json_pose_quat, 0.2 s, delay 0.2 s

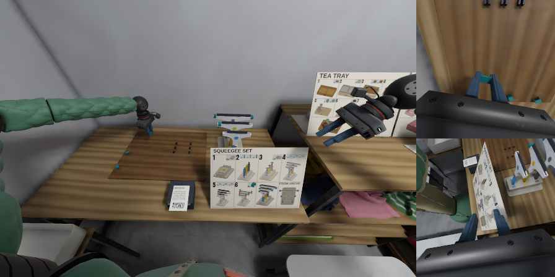R 532 -349 376, -5 61 -79, 100 9 0, 36. L 791 459 107, 1 1 -100, -99 14 -1, 22. Base. Camera 143 8 697, 73 8 -68, 11 -99 0
{"right": {"position": [0.532, -0.349, 0.376], "rotation": [0.241, -0.639, -0.696, -0.220], "gripper": 0.036}, "left": {"position": [0.791, 0.459, 0.107], "rotation": [0.005, -0.655, 0.755, -0.001], "gripper": 0.022}, "base": [0.000, 0.000, 0.000]}

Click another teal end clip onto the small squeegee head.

{"right": {"rotation": [0.240, -0.639, -0.697, -0.220]}, "left": {"position": [0.771, 0.347, 0.152], "rotation": [0.004, -0.677, 0.736, 0.002], "gripper": 0.000}}
